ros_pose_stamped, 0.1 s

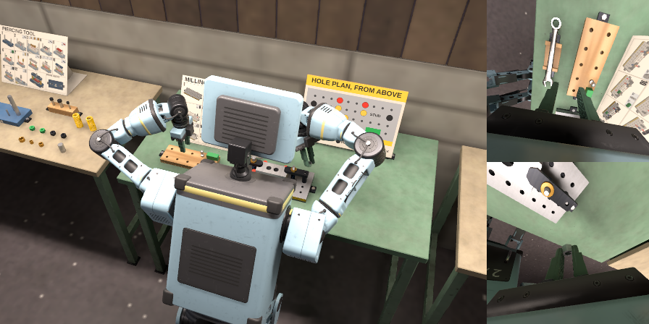R 419 -170 187, -27 -34 -90, 78 -62 0, 16. L 375 336 166, 0 0 -100, 100 -1 0, 36. Base. Camera -774 -371 1468, 64 25 -73, 33 -94 -4
right_pose: {position: {x: 0.4193, y: -0.1705, z: 0.1869}, orientation: {x: 0.878, y: 0.422, z: -0.203, w: 0.099}}
right_gripper: {position: 0.0160}
left_pose: {position: {x: 0.3750, y: 0.3359, z: 0.1663}, orientation: {x: 0.710, y: 0.704, z: -0.002, w: 0.001}}
left_gripper: {position: 0.0361}
base: {forward: 0.0000, left: 0.0000, turn_left: 0.000}

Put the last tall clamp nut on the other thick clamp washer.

right_pose: {position: {x: 0.4254, y: -0.1643, z: 0.1819}, orientation: {x: 0.781, y: 0.582, z: -0.181, w: 0.136}}
right_gripper: {position: 0.0000}
left_pose: {position: {x: 0.3749, y: 0.3356, z: 0.1667}, orientation: {x: 0.710, y: 0.704, z: -0.002, w: 0.001}}
